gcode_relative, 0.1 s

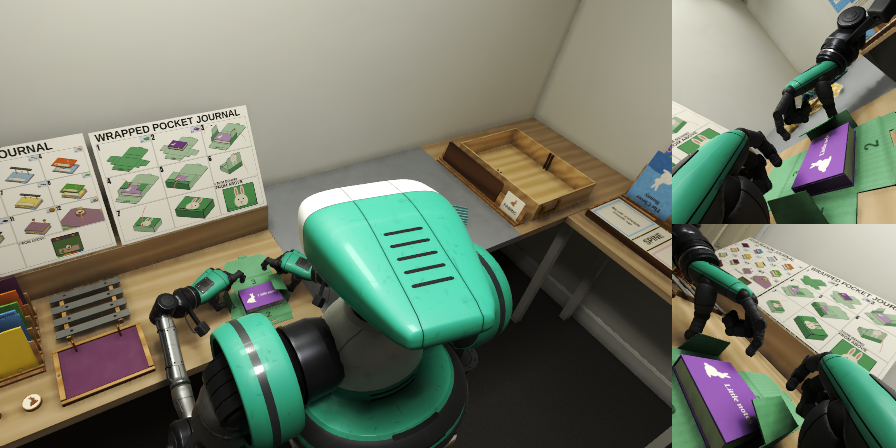R 507 -39 31, 46 38 -80, 64 49 60, 43, tips 15 6 117, 15 86 118, 6 44 74, -10 41 66, -21 39 60. L 505 80 29, 22 -54 -82, -30 76 -58, 43, tips 15 -6 116, 15 -85 118, 6 -44 74, -10 -40 66, -22 -39 60. Base. Camera -315 336 1066, 61 -42 -67, -49 -87 10

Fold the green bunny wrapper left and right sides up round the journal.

T1 G91 G1 X0.0 Y0.0 Z0.0 A0.0 B0.0 C0.0 S44.6
T2 G91 G1 X-0.2 Y-0.3 Z1.3 A0.0 B0.0 C0.0 S43.3
